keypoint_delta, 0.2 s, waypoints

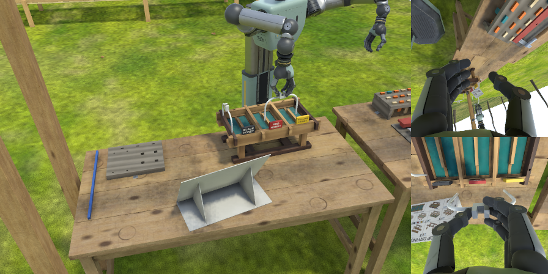R 319 835 1487, 0 100 2, 96 -1 27, 27, tips 0 -21 145, 23 15 145, 0 24 147, -23 15 145. L 967 869 2024, -26 81 -52, 60 -29 -75, 34, tips 0 27 145, 23 -25 147, 0 -25 147, -23 -25 147. Base. Camera 1251, -3 59 81, 100 6 0

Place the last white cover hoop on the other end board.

R499501498515499505486499497t500507498i500500500m500489497r500500500 L499500498504499498498501505t500500500i500501500m500501500r500501500 B493509514
